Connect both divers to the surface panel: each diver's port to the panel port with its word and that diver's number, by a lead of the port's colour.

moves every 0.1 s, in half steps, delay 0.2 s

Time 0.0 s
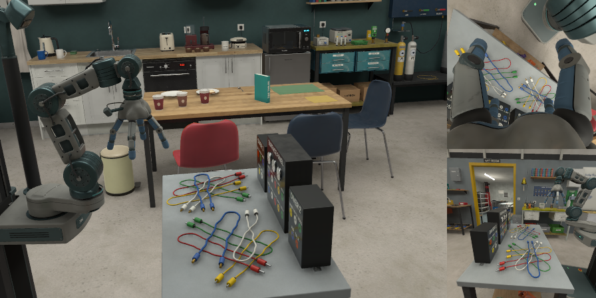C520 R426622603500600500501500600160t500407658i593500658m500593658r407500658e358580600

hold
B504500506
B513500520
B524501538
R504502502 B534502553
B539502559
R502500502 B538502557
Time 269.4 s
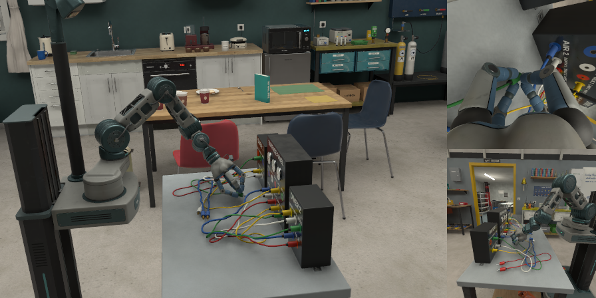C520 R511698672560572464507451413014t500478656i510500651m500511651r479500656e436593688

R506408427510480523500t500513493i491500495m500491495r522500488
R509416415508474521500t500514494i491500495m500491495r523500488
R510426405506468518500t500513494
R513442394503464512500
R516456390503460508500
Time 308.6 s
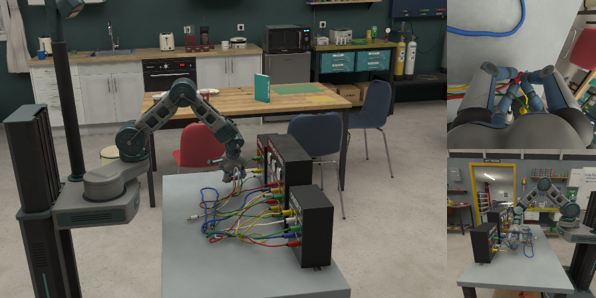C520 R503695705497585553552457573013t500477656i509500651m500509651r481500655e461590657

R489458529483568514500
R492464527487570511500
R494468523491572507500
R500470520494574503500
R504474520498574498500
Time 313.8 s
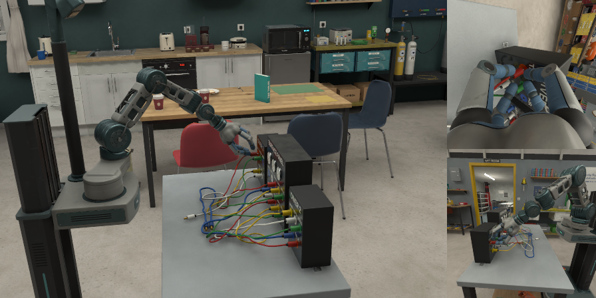C520 R523672723574567507554447434029t500470658i519500657m500518657r475500657e427586691

R490536497i496500500m500496500
R498532500i495500500m500495500r499500500
R502522502i495500500m500495500
R506510501i495500500m500495500
R508504501i495500500m500495500
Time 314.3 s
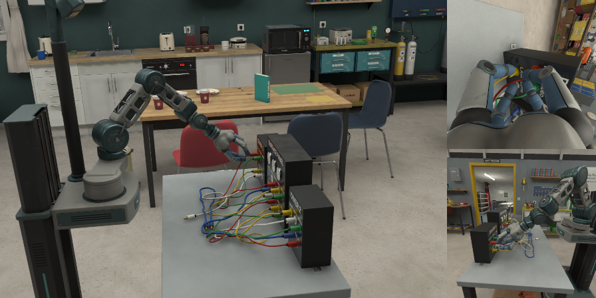C520 R519679723576564510554446436025t500469658i514500657m500513657r476500657e425587692

R508506501i495500500m500497500
R510504501i494500500m500501500
R516502501i493500499m500501500
R522502500i492500499
R528500498500496500500t500507498i489500494m500490495r508500497
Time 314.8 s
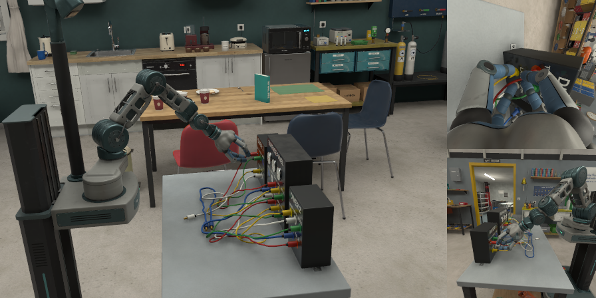C520 R520679723576564510554446436023t500469658i510500659m500511658r474500657e426587692

R536498495500492500500t500519491i472500480m500472482r527500486e519508486
R543498490500488500500t500530484i459500462m500458466r542500472e524504478
R547498490502488498500t500527483i455500456m500455460r541500469
R547496492502498498500t500516490i455500457r533500474
R548496494502514496500t500494505i484500491m500488493r503500500
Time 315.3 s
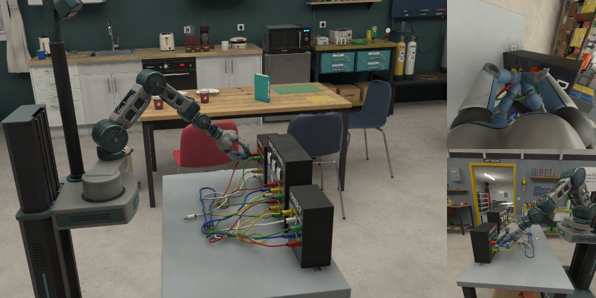C520 R521679723574566515560446441002t500488649i507500657m500509656r487500651e428587690

R546496498502528496500t500504499i468500476m500472479r519500489
R546498498502534496500t500515491i455500457m500459462r533500474
R548498494501520494500t500517488m500458462
R545500490501500494500t500516489
R541500486502490496500t500515490m500458463
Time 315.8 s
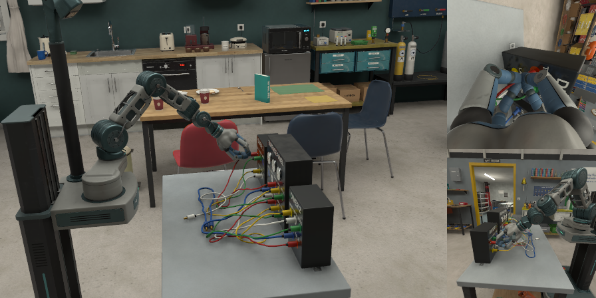C520 R521679724575566505551447432002t500488650i506500657m500509655r488500652e427589693

R539500487502490496500
R537500489500494496500
hold
R537500491
hold
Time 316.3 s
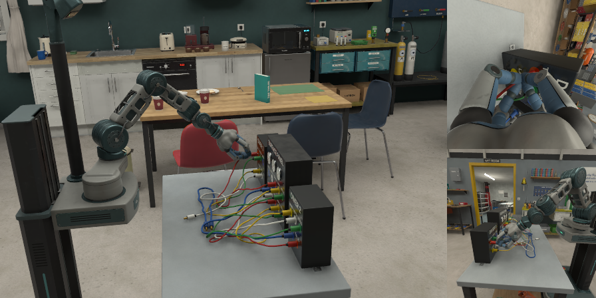C520 R521679723575566511556446437001t500489650i506500657m500509655r489500651e427588691

hold
R526498494
R516496495
R512498495r532500474
R512500495
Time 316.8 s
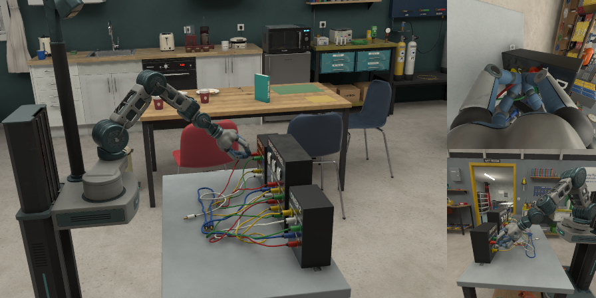C520 R521679723575565510556446437001t500489650i506500657m500509655r489500651e427588691

R520498494
R531498491
R539494488
R543490488502498498500
R545494486502484496500
